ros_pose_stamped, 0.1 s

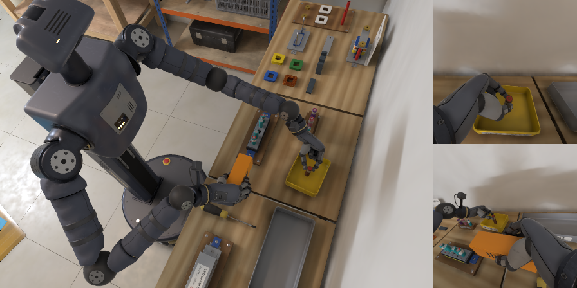R 503 -29 161, 4 74 -67, 100 -5 0, 41, tips 14 15 124, 21 71 125, 4 71 126, -13 72 122, -28 92 108. L 719 129 60, 8 -65 -75, -99 -16 4, 4, tips 17 -33 124, 17 -60 126, 7 -45 63, -10 -43 56, -22 -42 51. Base. Camera 668 -363 1080, -27 41 -87, 93 35 -12
right_pose: {position: {x: 0.5030, y: -0.0291, z: 0.1612}, orientation: {x: -0.662, y: -0.628, z: -0.298, w: 0.279}}
right_gripper: {position: 0.0410}
right_thumb: {thumb_x: 0.0140, thumb_y: 0.0151, thumb_z: 0.1243}
right_index: {index_x: 0.0210, index_y: 0.0708, index_z: 0.1254}
right_middle: {middle_x: 0.0035, middle_y: 0.0714, middle_z: 0.1255}
right_ring: {ring_x: -0.0128, ring_y: 0.0716, ring_z: 0.1220}
right_little: {little_x: -0.0278, little_y: 0.0920, little_z: 0.1083}
left_pose: {position: {x: 0.7195, y: 0.1286, z: 0.0600}, orientation: {x: 0.716, y: -0.603, z: 0.256, w: 0.241}}
left_gripper: {position: 0.0041}
left_thumb: {thumb_x: 0.0174, thumb_y: -0.0333, thumb_z: 0.1238}
left_index: {index_x: 0.0169, index_y: -0.0599, index_z: 0.1256}
left_middle: {middle_x: 0.0066, middle_y: -0.0449, middle_z: 0.0630}
left_ring: {ring_x: -0.0101, ring_y: -0.0430, ring_z: 0.0559}
left_little: {little_x: -0.0219, little_y: -0.0416, little_z: 0.0512}
base: {forward: 0.0000, left: 0.0000, turn_left: 0.000}

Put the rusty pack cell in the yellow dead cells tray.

right_pose: {position: {x: 0.5037, y: -0.0290, z: 0.1611}, orientation: {x: -0.662, y: -0.628, z: -0.297, w: 0.279}}
right_gripper: {position: 0.0262}
right_thumb: {thumb_x: 0.0174, thumb_y: 0.0651, thumb_z: 0.1042}
right_index: {index_x: 0.0203, index_y: 0.0448, index_z: 0.1163}
right_middle: {middle_x: 0.0041, middle_y: 0.0575, middle_z: 0.1204}
right_ring: {ring_x: -0.0116, ring_y: 0.0642, ring_z: 0.1198}
right_little: {little_x: -0.0283, little_y: 0.0912, little_z: 0.1088}
left_pose: {position: {x: 0.7189, y: 0.1288, z: 0.0561}, orientation: {x: 0.717, y: -0.603, z: 0.253, w: 0.242}}
left_gripper: {position: 0.0062}
left_thumb: {thumb_x: 0.0164, thumb_y: -0.0313, thumb_z: 0.1238}
left_index: {index_x: 0.0159, index_y: -0.0619, index_z: 0.1256}
left_middle: {middle_x: 0.0066, middle_y: -0.0449, middle_z: 0.0629}
left_ring: {ring_x: -0.0103, ring_y: -0.0424, ring_z: 0.0560}
left_little: {little_x: -0.0214, little_y: -0.0411, little_z: 0.0512}
base: {forward: -0.0002, left: 0.0000, turn_left: 0.000}
